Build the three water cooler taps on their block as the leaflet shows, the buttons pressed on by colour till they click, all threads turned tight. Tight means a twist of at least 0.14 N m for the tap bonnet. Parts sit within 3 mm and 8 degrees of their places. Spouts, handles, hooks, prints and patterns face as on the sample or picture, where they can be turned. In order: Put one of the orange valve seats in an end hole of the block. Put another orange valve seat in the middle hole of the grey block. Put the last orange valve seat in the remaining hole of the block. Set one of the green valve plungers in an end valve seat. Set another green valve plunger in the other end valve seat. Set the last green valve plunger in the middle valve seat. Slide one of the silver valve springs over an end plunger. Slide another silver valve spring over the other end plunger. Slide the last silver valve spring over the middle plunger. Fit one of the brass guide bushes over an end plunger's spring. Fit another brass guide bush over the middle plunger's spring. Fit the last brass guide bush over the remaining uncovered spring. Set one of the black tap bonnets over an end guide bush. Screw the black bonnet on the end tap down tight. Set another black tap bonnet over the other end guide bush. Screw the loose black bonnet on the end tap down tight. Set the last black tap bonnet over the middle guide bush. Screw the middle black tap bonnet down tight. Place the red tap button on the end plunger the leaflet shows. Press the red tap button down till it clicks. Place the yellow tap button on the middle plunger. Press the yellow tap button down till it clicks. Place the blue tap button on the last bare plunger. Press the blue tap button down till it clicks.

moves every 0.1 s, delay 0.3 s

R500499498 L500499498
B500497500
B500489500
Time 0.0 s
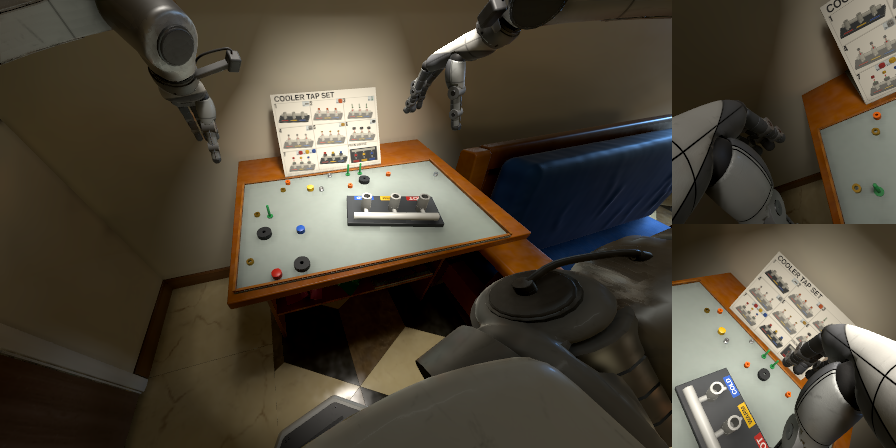C544 R554544378500600500450500587104t509490633i525612635m507613635r489613631e628500291 L436558371500600500550500413104t509510633i525388635m506387635r489387631e393517281

B500479500
B501469500
B501460499
B501452499
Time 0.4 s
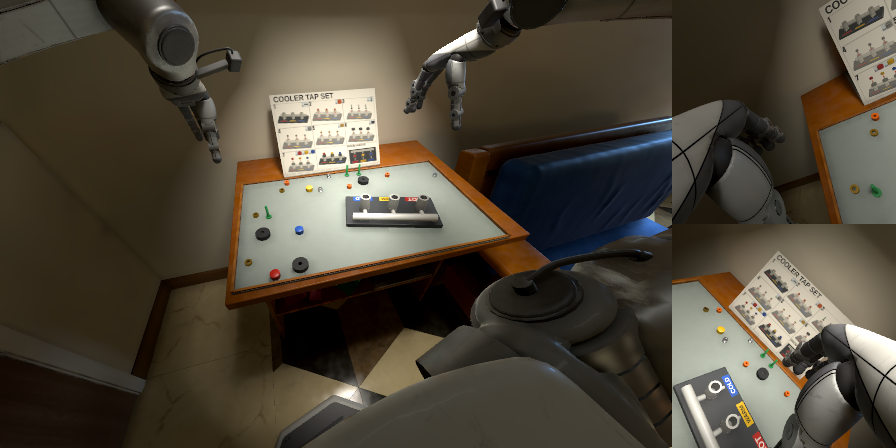C544 R554544378500600500450500587104t509490633i525612635m507613635r489613631e628500291 L436558371500600500550500413104t509510633i525388635m506387635r489387631e394517282

B501446500
B501443500
L500499499 B501441499
B501441499
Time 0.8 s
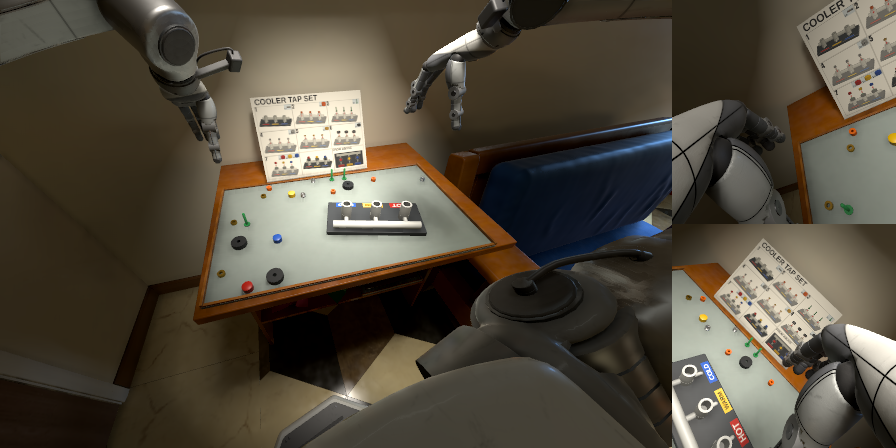C544 R554544378500600500450500587104t509490633i525612635m507613635r489613631e626500290 L436558371500600500550500413104t509510633i525388635m506387635r489387631e391517280

B501444500
B501448500
B501453499
B501461499
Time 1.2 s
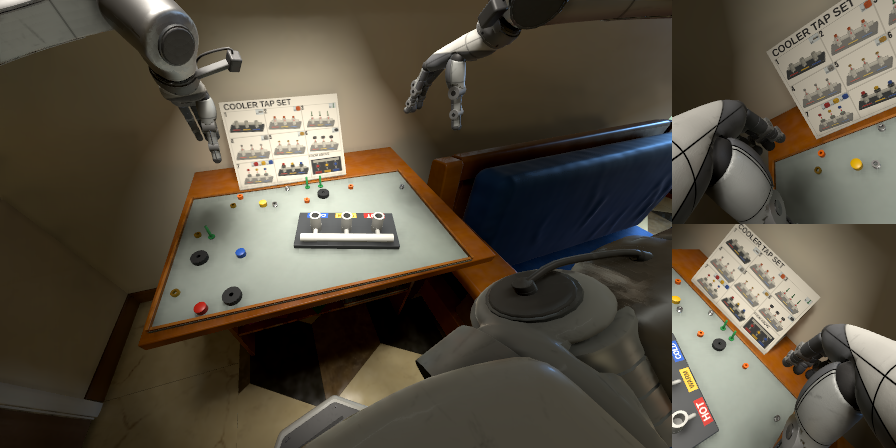C544 R554544378500600500450500587104t509490633i525612635m507613635r489613631e625500289 L436558371500600500550500413104t509510633i525388635m506387635r489387631e391517280

B501470500
B500479500
B500490500
hold
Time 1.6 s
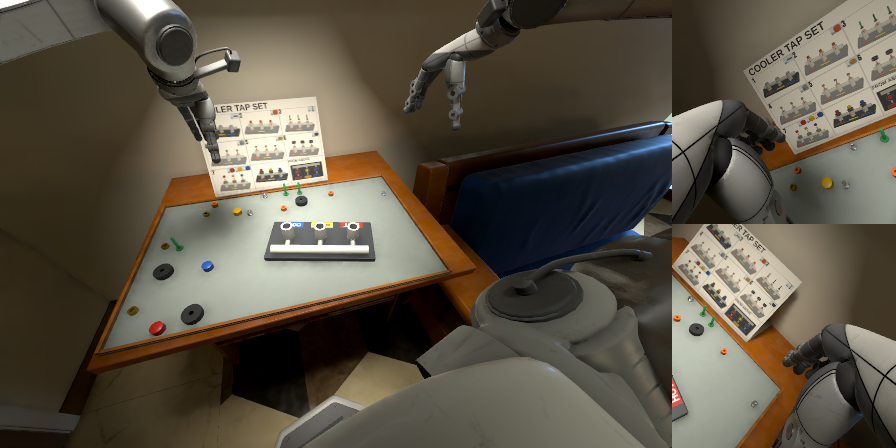C544 R553544377500600500450500587104t509490633i525612635m507613635r489613631e626500290 L435558371500600500550500413104t509510633i525388635m506387635r489387631e391517280

hold
hold
hold
hold
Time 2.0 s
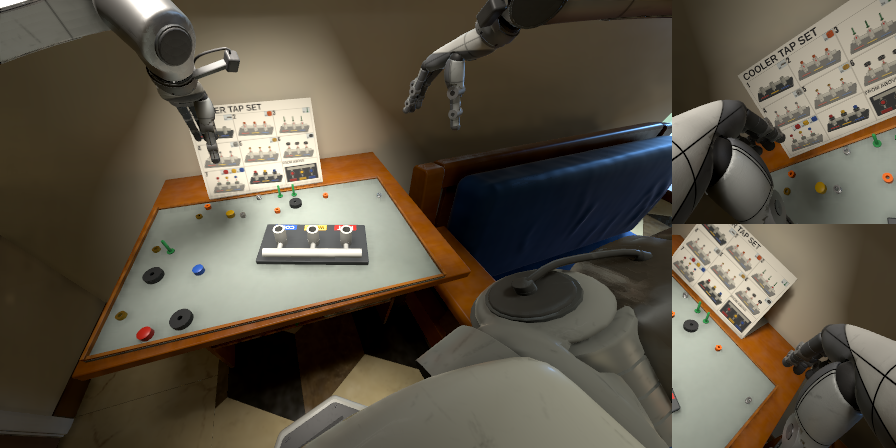C544 R553544377500600500450500587104t509490633i525612635m507613635r489613631e628500291 L435558371500600500550500413104t509510633i525388635m506387635r489387631e393517281

hold
hold
hold
hold
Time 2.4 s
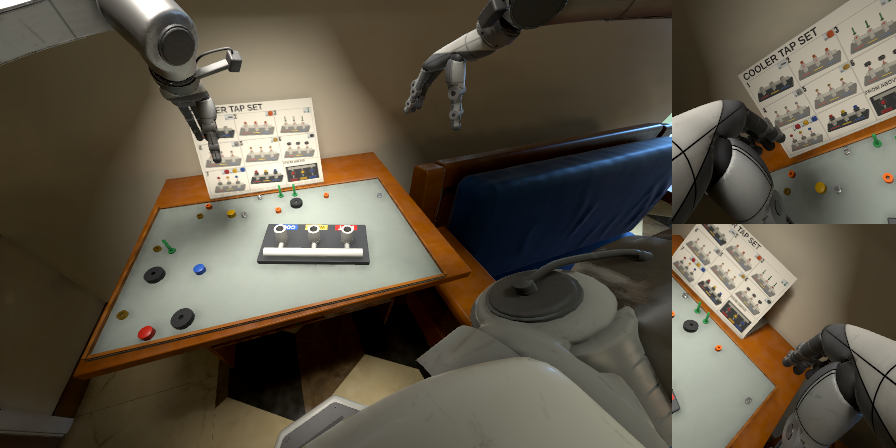C544 R554544378500600500450500587104t509490633i525612635m507613635r489613631e628500291 L436558371500600500550500413104t509510633i525388635m506387635r489387631e393517281

hold
Li499500500m500503500
Li497500500m499521497r499514501
Li494500500m499551481r499542493
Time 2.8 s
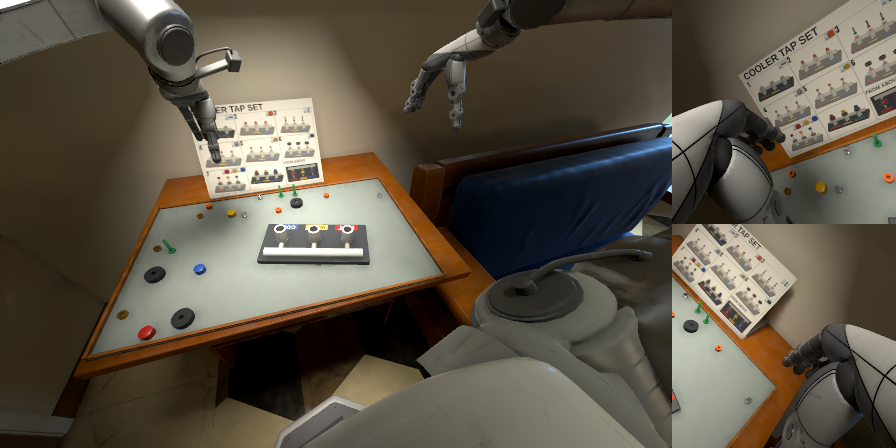C544 R554544378500600500450500587104t509490633i525612635m507613635r489613631e628500291 L436558371500600500550500413104t509510633i525388635m506387635r489387631e393517281

Li493500500m500559454r500565465
Lm501540451r501551445
Lm501515466r502526453
Lr501505477
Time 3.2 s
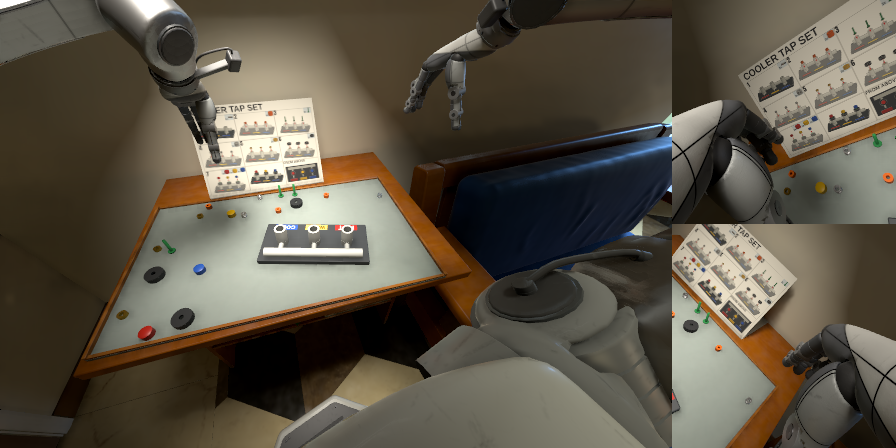C544 R554544378500600500450500587104t509490633i525612635m507613635r489613631e628500291 L436558371500600500550500413087t509510633i520388635m506426625r488417629e393517281

Lm500500496r501501493
Lt500497501i499501500r500499495
L502506501500501500500t501494501i499504501
L506516505500502500500t501491500i499507500
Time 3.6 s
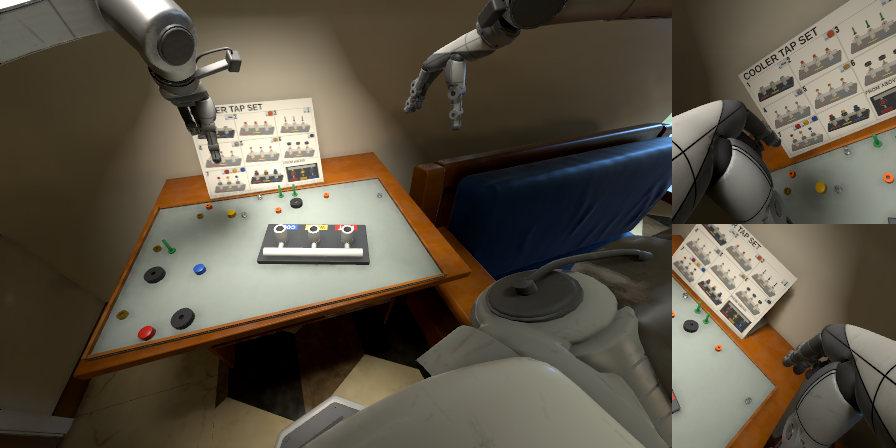C544 R554544378500600500450500587104t509490633i525612635m507613635r489613631e628500291 L436558371500600500550500413073t509510633i517389635m506453581r489457576e393517281

L510528510500504500500t502490500i500508500
L514538514500505500500t501490500i500507499
L515544516501505500500t501490500i500507499
L516546516501506500500t502490500i500509500
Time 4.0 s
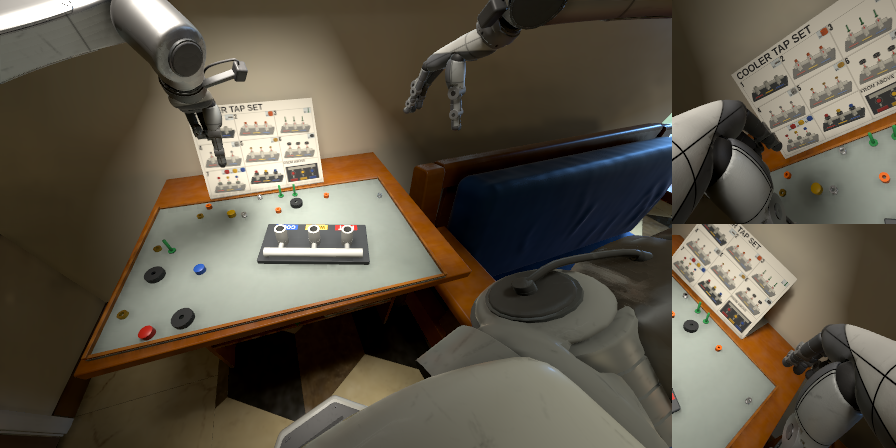C544 R554544378500600500450500587104t509490633i525612635m507613635r489613631e628500291 L438563373500600500548500412061t510502634i516397636m506453580r489456572e394519283

L516545516501506499500t502490500i500510500
L516546516501506499500t502490500i500511500
L516547516501506500500t502490500i500511500
L516547516501506500500t501491500i500511500
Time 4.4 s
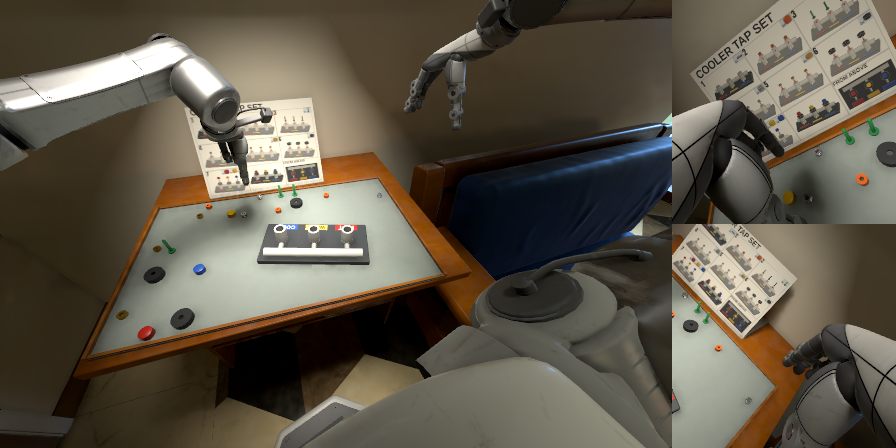C544 R554544378500600500450500587104t509490633i525612635m507613635r489613631e628500291 L445582381500600499540499408044t512490634i516407635m506453580r489456572e398529289

L515547515501505500500t501493500i500507500
L513545513501505500500t501493500i500505500
L509536509501505500500t499502500i500504500
L505526504501504499500t501488497i502518496m500500498r500500498
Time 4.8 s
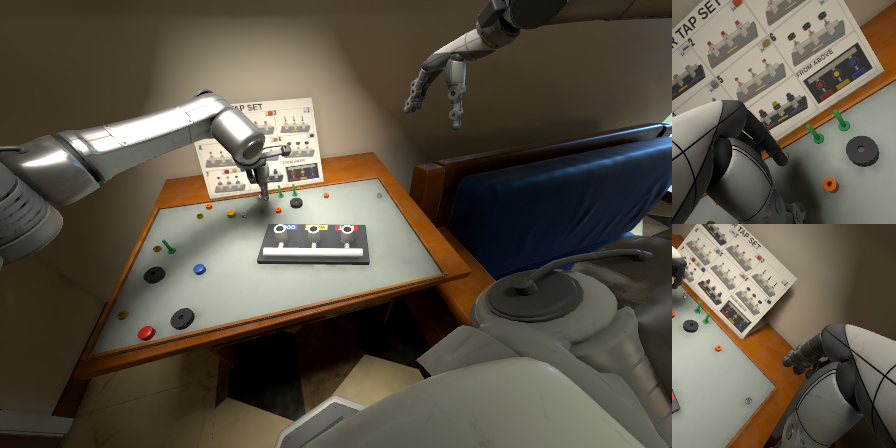C544 R554544377500600500450500587104t509490633i525612635m507613635r489613631e628500291 L452603388500600499532499405025t514478634i516421636m506453580r489456571e405542295

L502514501501503499500t500500501i500502500m500500501r500501500
L500505499t500497500i500503500m500500501
Lt500503501i499492502r500500501
hold
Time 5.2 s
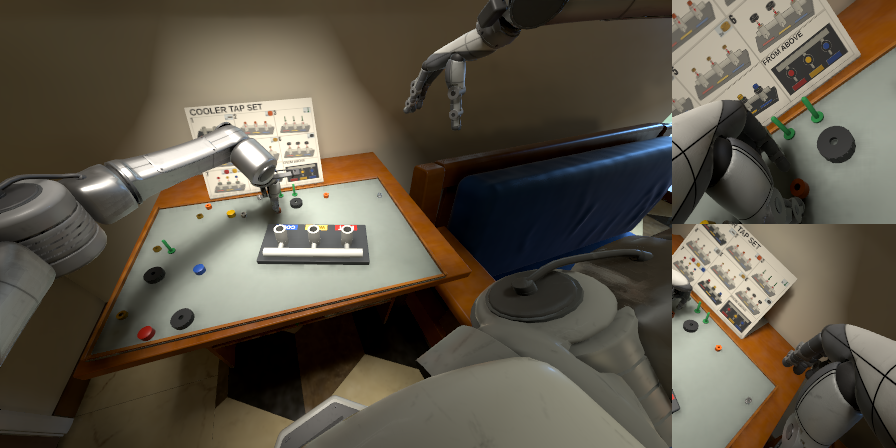C544 R554544377500600500450500587104t509490633i525612635m507613635r489613631e628500291 L455618392500600499526499403012t515471633i517433634m507453579r489456571e410552297

Li499497500
hold
hold
L499498498
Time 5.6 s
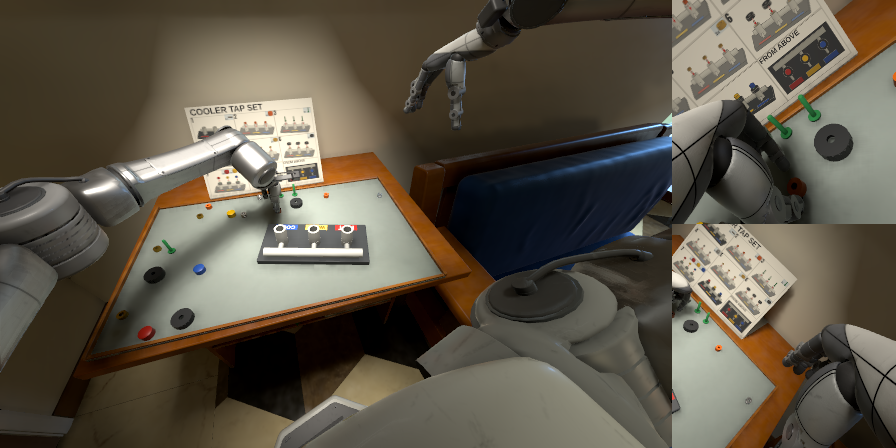C544 R554544377500600500450500587104t509490633i525612635m507613635r489613631e628500291 L455619392500600500525500403017t515473634i517426636m507453581r489457571e410553298

hold
L500498498
L500498498
hold
L500500499
L499505499
L499508499t500498500i500502500
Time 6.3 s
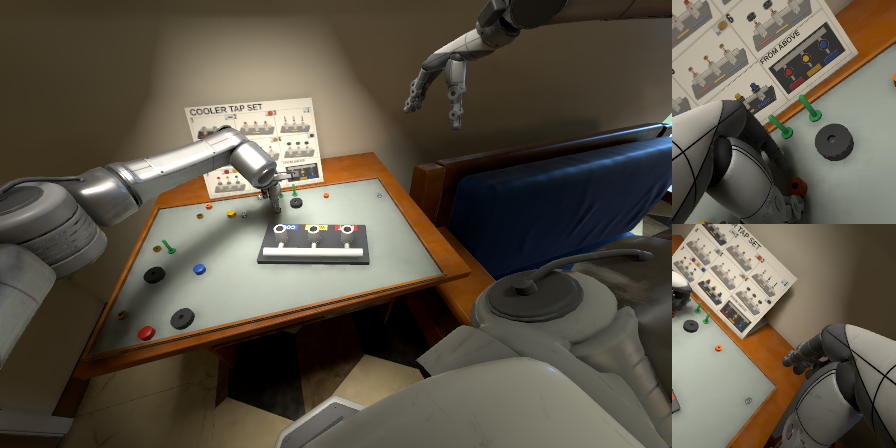C544 R554544377500600500450500587104t509490633i525612635m507613635r489613631e628500291 L455618392500600500525500403017t515473634i516426635m507453581r489457571e410553297

L499507499t501495500i500504500
L499505498i500504500
Lt501496500i500505500
L500499499t500497500i500505500
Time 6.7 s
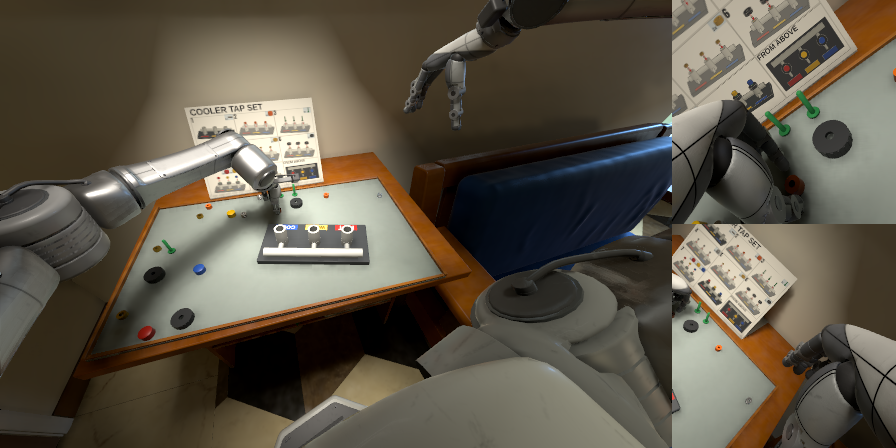C544 R554544377500600500450500587104t509490633i525612635m507613635r489613631e628500291 L455621392500600500525500403016t515472634i516427635m507453581r489457571e410554297

Lt500497500i500505500
Lt500497500i500505500
Lt500499500i500502500
Lt500495499i501506498m500500498r500500499
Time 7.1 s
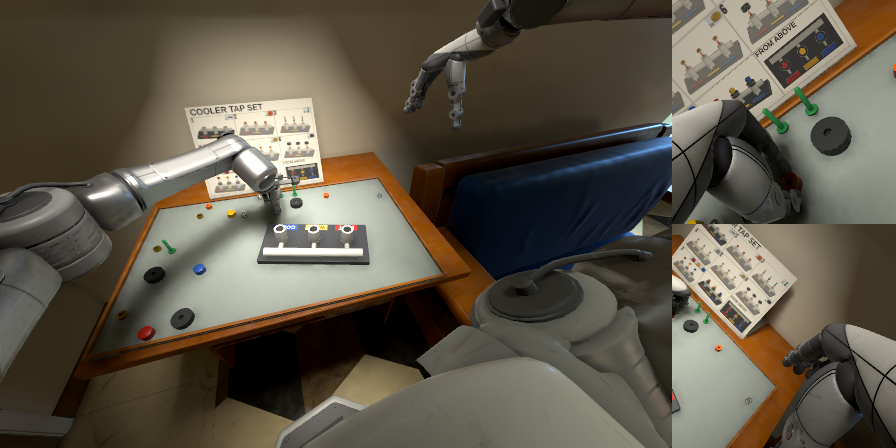C544 R554544377500600500450500587104t509490633i525612635m507613635r489613631e628500291 L455622392500600500525500403008t516467634i517433636m507453580r489457571e410555297

L500497498t501491497i502509496m500500496r500500497
L500489495t501489496i502510496
L502480490t501488496i501510497m500500497r500500497e493493497
L505474479t501489497m500500497r500500497
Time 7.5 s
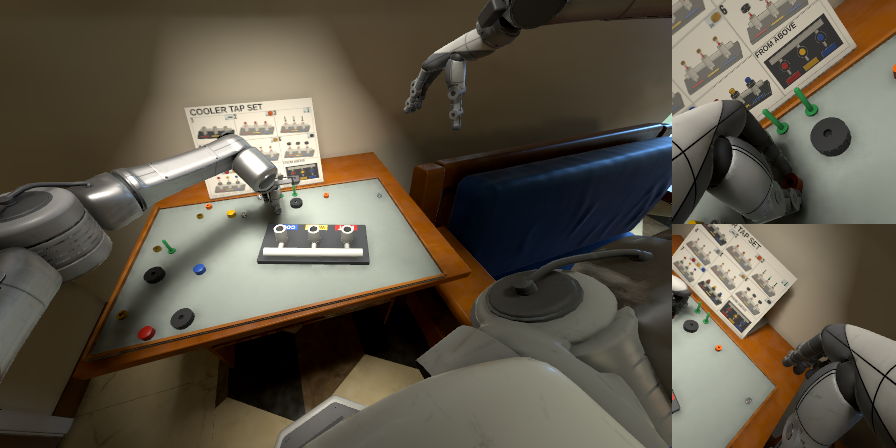C544 R554544377500600500450500587104t509490633i525612635m507613635r489613631e628500291 L455622392500600500525500403006t516466634i517435635m507453579r489457571e410555298

L509473468t501489497m500500497r500500497
L510472462t501489498i502511497m500500497r500500497
L511474459t501489498m500500497r500499497
L512477458t501489497m500500497r500499497
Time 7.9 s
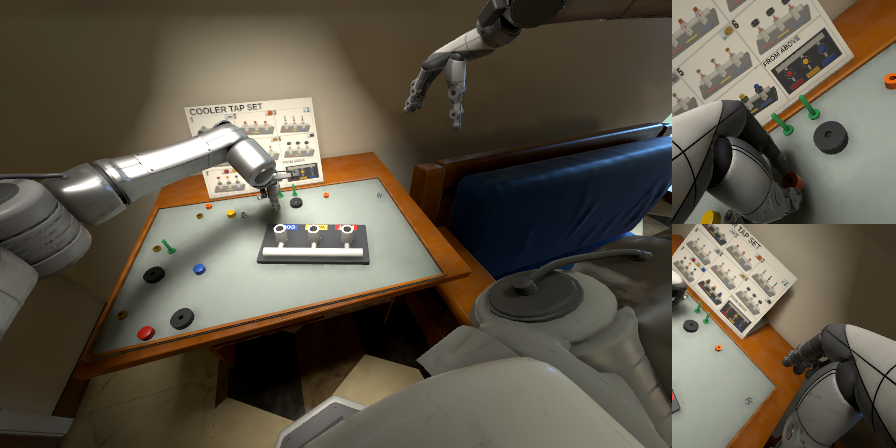C544 R554544377500600500450500587104t509490633i525612635m507613635r489613631e628500291 L457613386500600500525500403005t516465634i517435635m507452575r489456567e407551296

L511480457
L511483458t501489497m500500497r500499497
L510489463
L507499475
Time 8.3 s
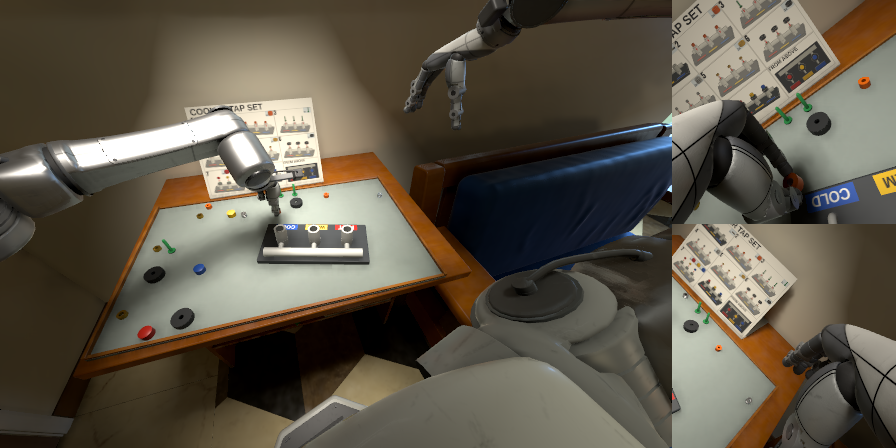C544 R554544378500600500450500587104t509490633i525612635m507613635r489613631e628500291 L462603369500600501525501403005t516465634i517435636m507452572r489456563e399541291

L504505486t501489497m500499498r500499499
hold
L500501497
hold
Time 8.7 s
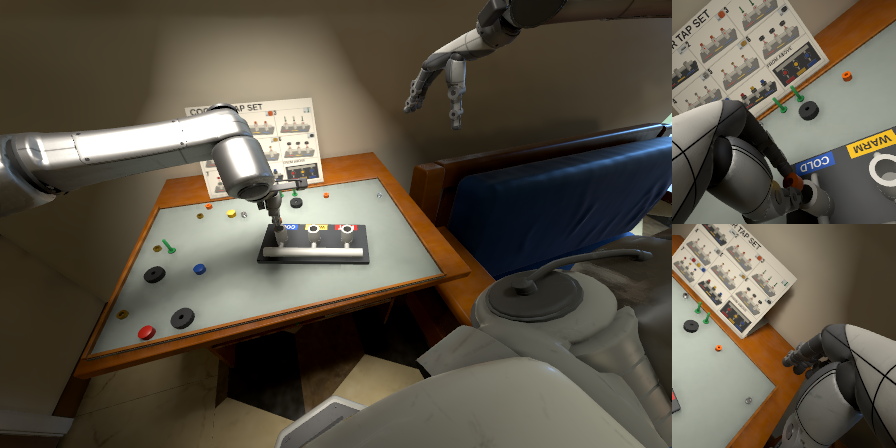C544 R554544378500600500450500587104t509490633i525612635m507613635r489613631e628500292 L465600356500600501525501403005t516465634i517435636m507452569r489455561e396536289

hold
L499503499
L499506499
L499507499
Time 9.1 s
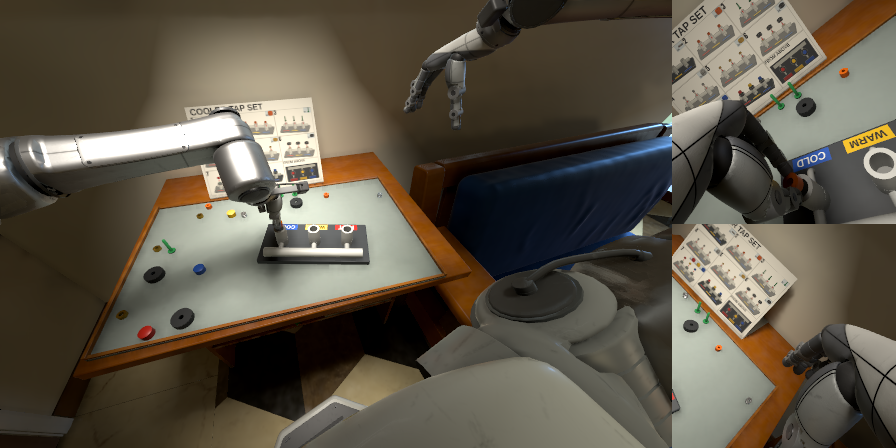C544 R554544378500600500450500587104t509490633i525612635m507613635r489613631e628500291 L466601355500600500525500403006t516465634i517435636m507451568r489454560e396537289

L499506499
hold
hold
hold
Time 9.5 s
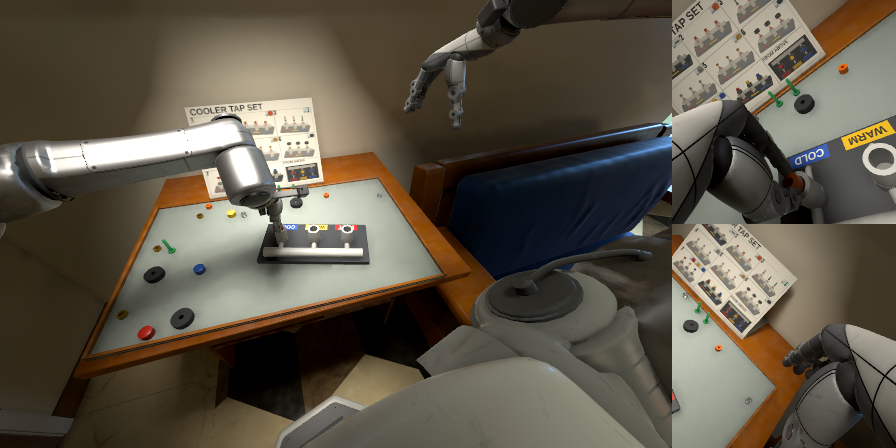C544 R554544378500600500450500587104t509490633i525612635m507613635r489613631e628500291 L465604355500600500525500403006t516465634i517435636m507451568r489454560e396538289

Lt501494498i501505498
Lt500499500i500501500
Lt500501500i500499500
hold
Lt500501500i500499500
Lt500501500
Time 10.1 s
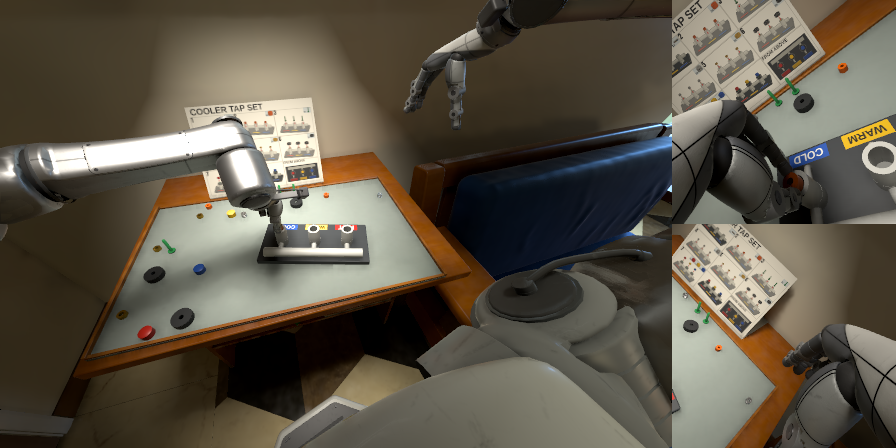C544 R554544378500600500450500587104t509490633i525612635m507613635r489613631e628500291 L465604355500600500525500403007t516466634i517434636m507451568r489454560e396539289

Lt499505500i499495500m500500501r500500501
Lt499506500i499493500m500500502r500502505
Lm500502507r500501506
Lt500502500m500501505r500501506
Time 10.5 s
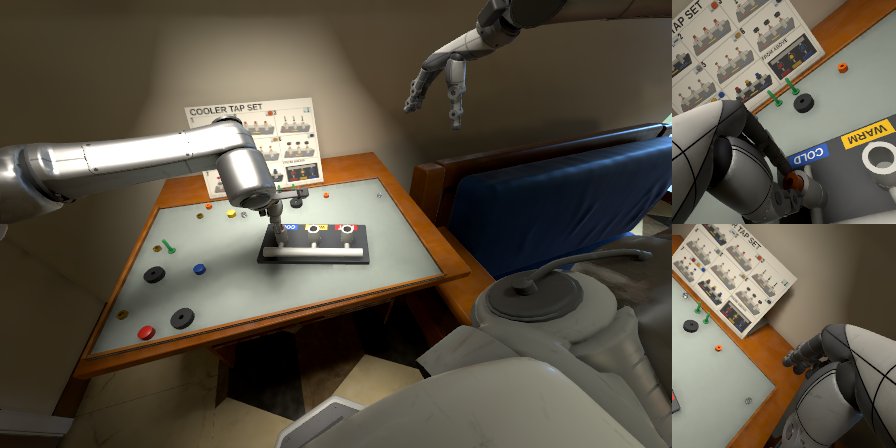C544 R554544378500600500450500587104t509490633i525612635m507613635r489613631e628500291 L465604355500600500525500403009t516467634i517433636m507451568r489454560e396539289

L499499499501499501500m500501507r500501506
L492496503500497500500m500500506r500501505e498502499
L483493508500496500500m500500506e495502497
L471495515500494500500m500500502
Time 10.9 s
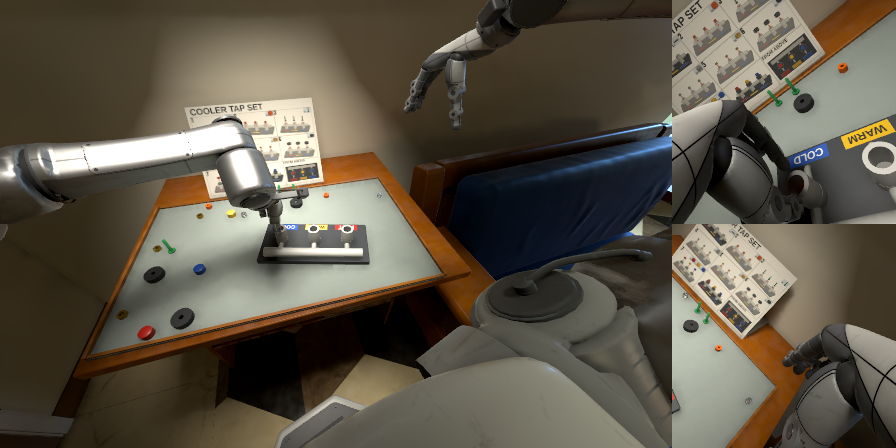C544 R554544378500600500450500587104t509490633i525612635m507613635r489613631e628500291 L465604355500600500525500403017t515473634i516426636m507453573r489455566e396539289

L462498521500492500500m500500502
L458501523500492500500
L457503524501492500500
L457505525501491500500
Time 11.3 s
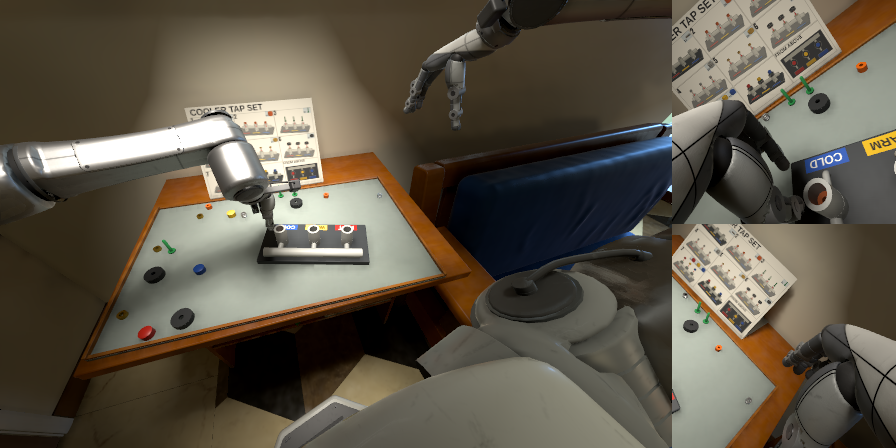C544 R554544378500600500450500587104t509490633i525612635m507613635r489613631e628500291 L458603360500600500531500405017t515473634i516426636m507453579r489456571e393539287

L457505525501491500500
L456506524501492500500
L456507524501492501500
L457508524501491501500
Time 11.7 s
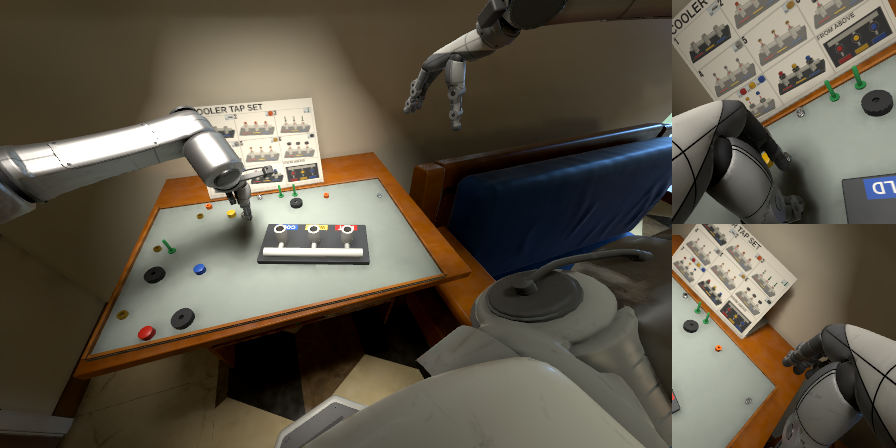C544 R554544378500600500450500587104t509490633i525612635m507613635r489613631e628500291 L440605371500600500543499410017t515473634i516426636m507453580r489456571e390541285

L458508525501491500500
L458509525501492500500
L458510524501492501500
L460512522501492501500
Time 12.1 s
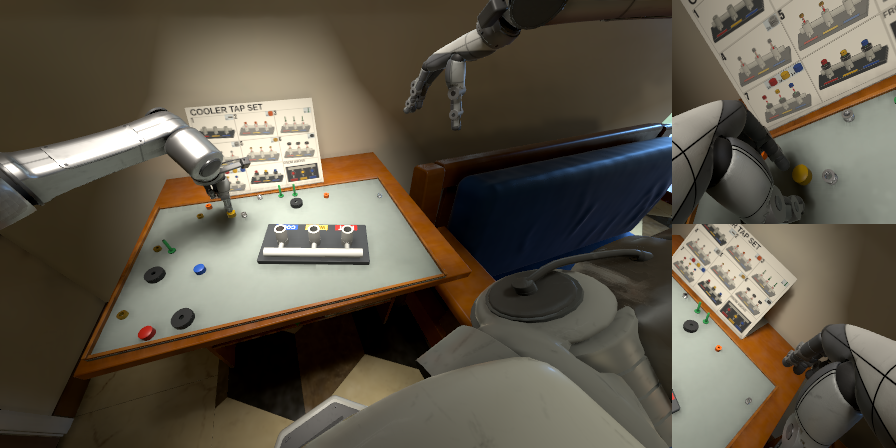C544 R554544378500600500450500587104t509490633i525612635m507613635r489613631e628500291 L420608382500600499554500416017t515473634i516426636m507453580r489456571e390545285

L465513520501492501500
L477513513501493501500
L489513506501494501500
L496508502
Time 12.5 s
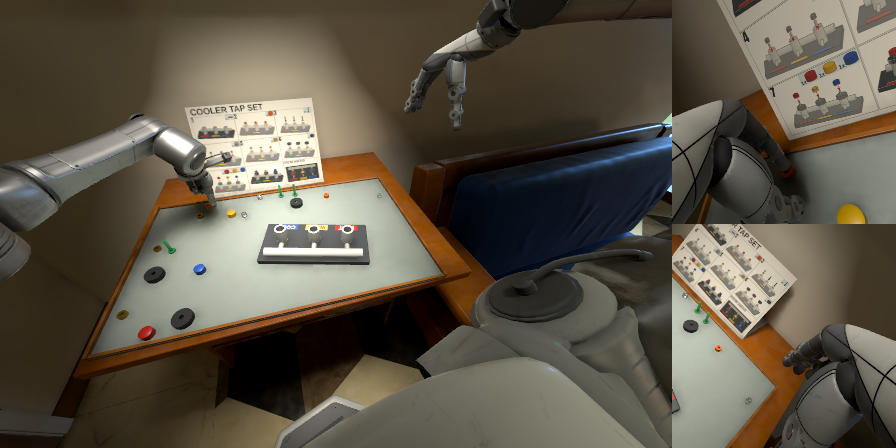C544 R554544378500600500450500587104t509490633i525612635m507613635r489613631e628500291 L402613392500600499564499423017t515473634i516426636m507453580r489456571e395550289

hold
L500499498501500500500
hold
L500500499
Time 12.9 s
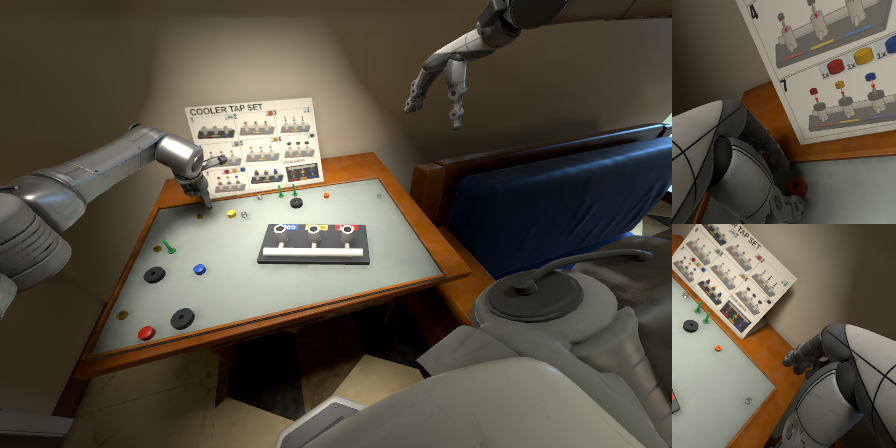C544 R554544377500600500450500587104t509490633i525612635m507613635r489613631e628500291 L395618397500600499570499429017t515473634i516426636m507453580r489456571e400553292

L500504499
L501507498t501498500i500504500
L500507498t501495500i500507500
L500505498t501495500
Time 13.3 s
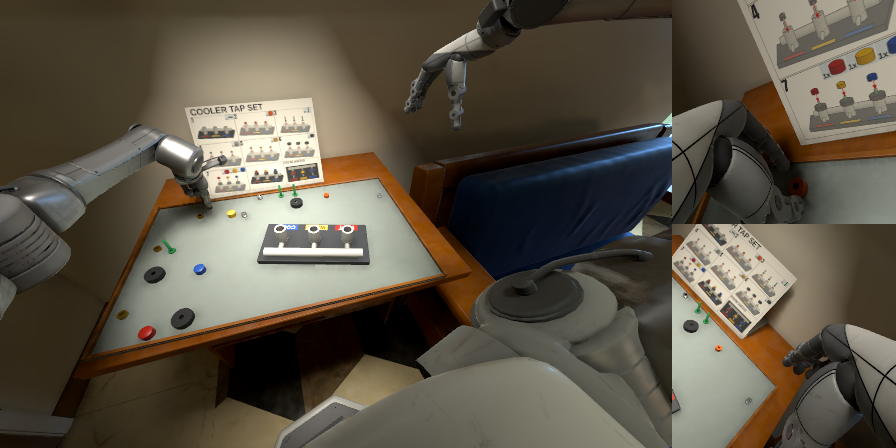C544 R554544377500600500450500587104t509490633i525612635m507613635r489613631e628500291 L395619397500600500570500429017t515473634i516426636m507453580r489456571e400553292

L500502498t501495500i501507499
Lt501496500i501507500
Lt501496500
Lt500498499i500502499
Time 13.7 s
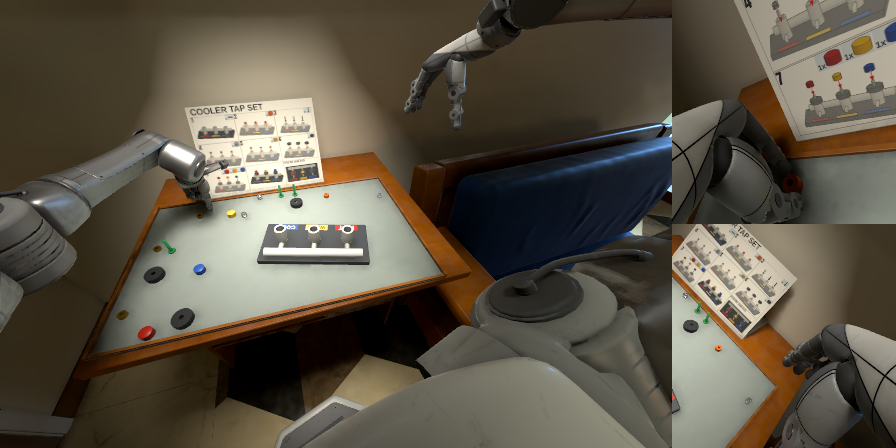C544 R554544377500600500450500587104t509490633i525612635m507613635r489613631e628500291 L395622397500600500570500429011t515469634i516431636m507453580r489456571e401555292

Lt501494498i501506497m500500498r500500499
Lt501490497i501510496m500500496r500500497
L501498498t501489497
L504491496500502500500t501489497i502510497m500500496r500500497
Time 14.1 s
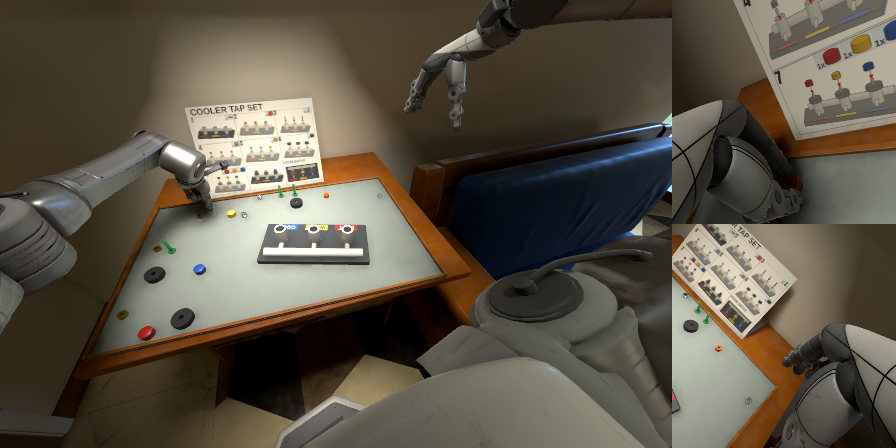C544 R554544377500600500450500587104t509490633i525612635m507613635r489613631e628500291 L395622397500600500570500429007t516467635i517435636m507453581r489456571e401555293

L510484494500505500500t501489497i502510497m500500497r500500497
L523481488500507500500t501489497m500500497r500500497
L535482482500508500500t501489497m500500497r500499497
L541484479500509500500t501489497m500500497r500499497e489491493
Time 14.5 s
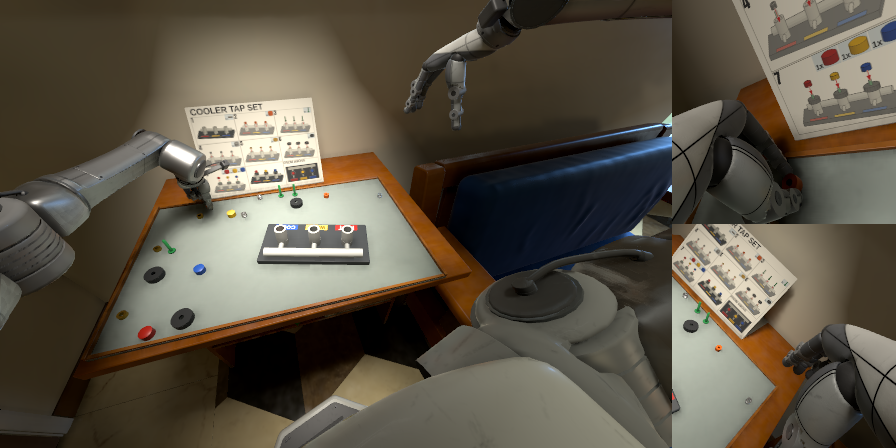C544 R554544377500600500450500587104t509490633i525612635m507613635r489613631e628500291 L396621396500600500569500428005t516466634i517436635m507453576r489456568e400554292

L544486478499509500500e493495494
L545487478499509499500t501489497m500500497r500499497e497492498
L545487479499509499500e500490499
L545488478499509499500t501489497m500500497r500499498e502492501
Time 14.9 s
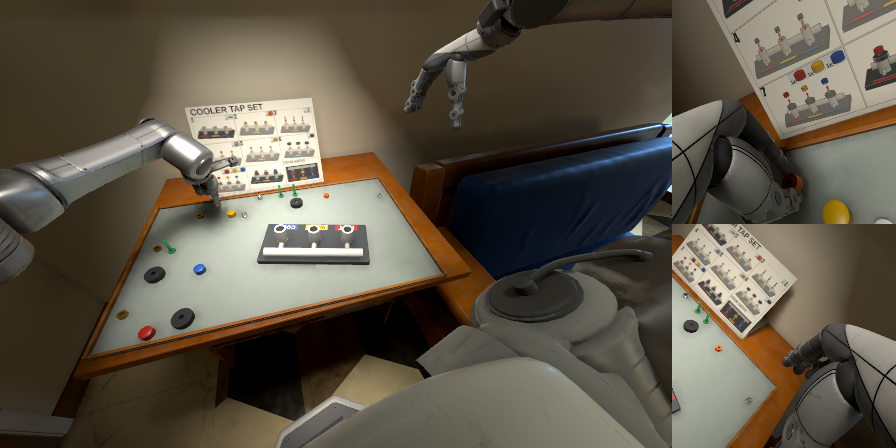C544 R554544377500600500450500587104t509490633i525612635m507613635r489613631e628500291 L409613390499600501560501420005t516466634i518436635m507453573r489455564e394549288

L546488478500509499500e505493504
L546489478500509500500t501489497m500499498r500499499e507495505
L546489478499509500500e509495506
L546489479499509499500e511494507
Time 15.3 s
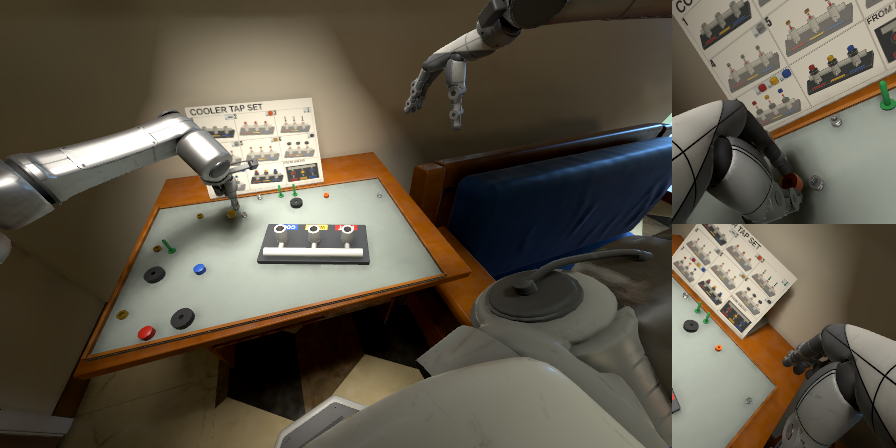C544 R554544378500600500450500587104t509490633i525612635m507613635r489613631e628500291 L429608381499600500549501413005t516466634i518436635m507453569r489454561e392545287

L545490479499509499500
L545492478500509500500
L546491478500509500500
L545492478499509499500
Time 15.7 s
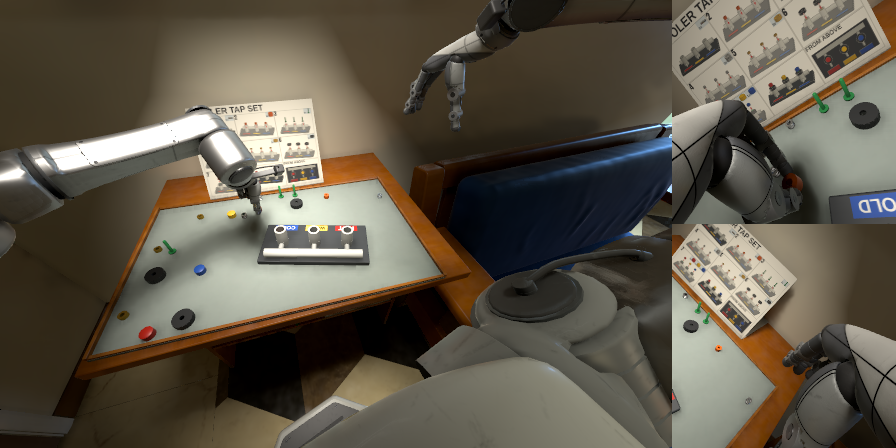C544 R554545378500600500450500587104t509490633i525612635m507613635r489613631e628500291 L450604373499600501537501407006t516466634i518436635m507452568r489453560e395542289

L545493478499509499500
L543494479500509500500
L539497481500509500500
L529502486500508499500
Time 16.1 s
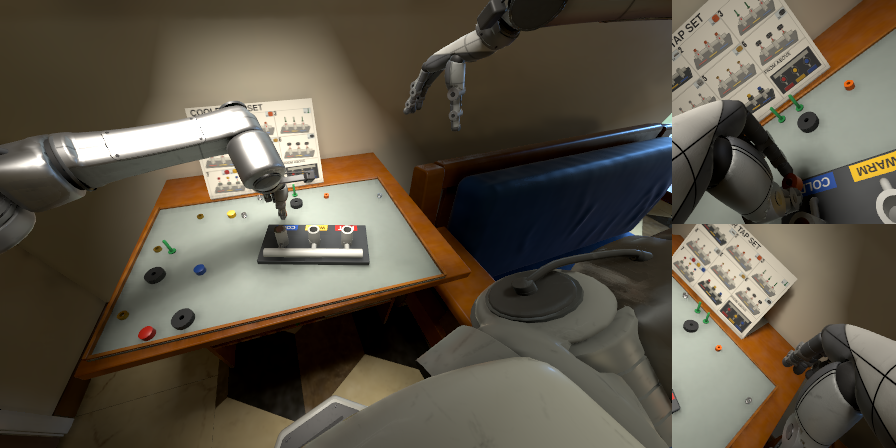C544 R554544378500600500450500587104t509490633i525612635m507613635r489613631e628500291 L470601364500600500524500403006t516466634i518436635m507452568r489453560e402538293

L517506491500506499500
L506505495
hold
hold
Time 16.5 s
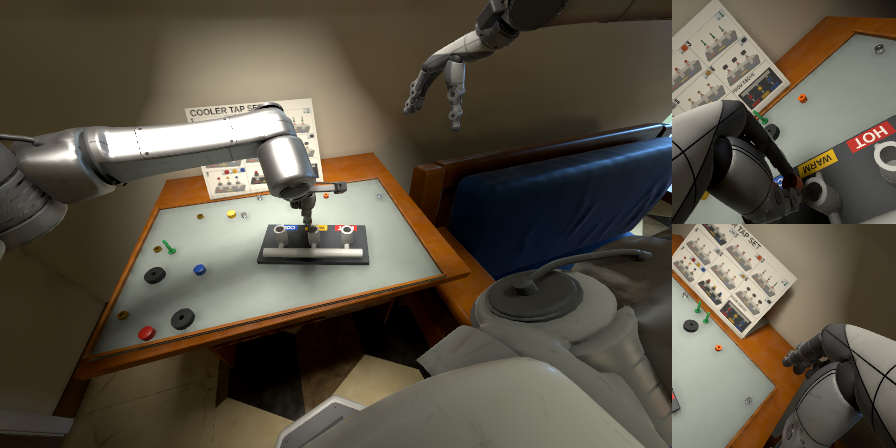C544 R554544378500600500450500587104t509490633i525612635m507613635r489613631e628500291 L486600357500600500511501401006t516466634i518436635m507452568r489453560e409537296

L500499499
hold
hold
L500503498
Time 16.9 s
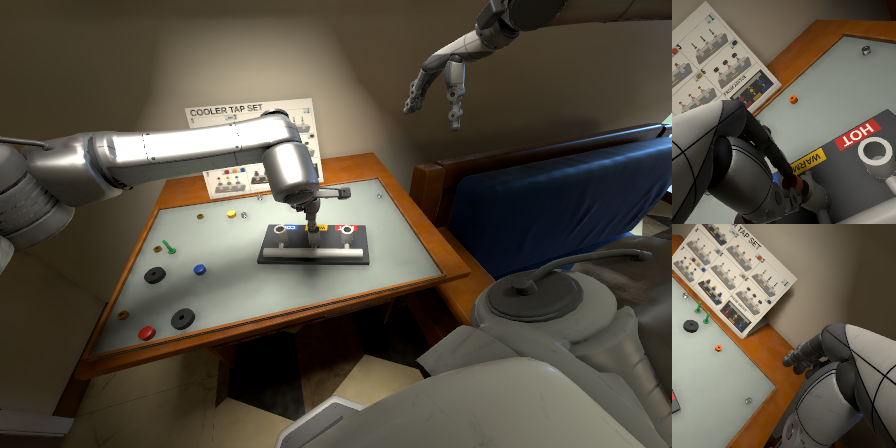C544 R554544378500600500450500587104t509490633i525612635m507613635r489613631e628500291 L488602356500600500508500400006t516466634i518436635m507452568r489453560e410538297

L500507498
L500507499
L500505499
hold
